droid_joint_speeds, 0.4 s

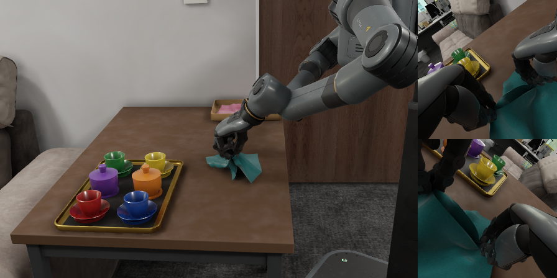R joints 47 1 -89 85 9 -64 74, 382 261 16, -1 5 -100, 81 58 2, 0, tips 18 46 120, 25 59 124, 6 54 122, -14 43 57. L joints -61 63 0 140 -3 -37 78, 313 355 70, 8 -14 -99, -94 -34 -3, 0, tips 16 -37 124, 24 -51 125, 6 -54 122, -14 -43 56. Torso joints 659. Base. Camera -338 1290 584, 57 -73 -38, -80 -60 -4

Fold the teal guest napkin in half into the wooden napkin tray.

[0.01, 0.00, 0.01, 0.01, 0.01, -0.01, -0.01, 1.00, 0.000, 0.000, 0.000, 0.000, 0.000, 0.000, 0.000, 0.000, 0.000, 0.000, 0.000, 0.000, 0.00, 0.00, 0.00, 0.00, 0.00, 0.00, 0.00, 1.00, 0.000, 0.000, 0.000, 0.000, 0.000, 0.000, 0.000, 0.000, 0.000, 0.000, 0.000, 0.000, 0.000, 0.000, 0.000, 0.000]
